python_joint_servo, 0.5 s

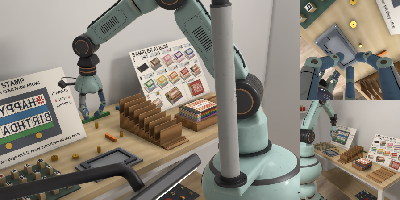R joints -16 24 97 -3 51 95, 476 138 182, 0 0 -100, 22 -98 0, 26, tips 0 -22 147, 18 11 147, -18 10 146. Torso joints 276. Base. Camera -511 1205 821, 52 -76 -38, -82 -57 1
arm.servo_j([-0.279, 0.419, 1.700, -0.047, 0.892, 1.659])
arm.gripper.move(0.026)
arm.move_thumb(0.000, -0.022, 0.147)
arm.move_index(0.018, 0.011, 0.147)
arm.move_middle(-0.018, 0.010, 0.146)
torso.move(0.276)
base.move(0.000, 0.000, 0.000)

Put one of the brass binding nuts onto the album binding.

arm.servo_j([-0.300, 0.560, 1.571, -0.049, 0.878, 1.346])
arm.gripper.move(0.036)
arm.move_thumb(0.000, -0.026, 0.147)
arm.move_index(0.022, 0.013, 0.147)
arm.move_middle(-0.022, 0.013, 0.146)
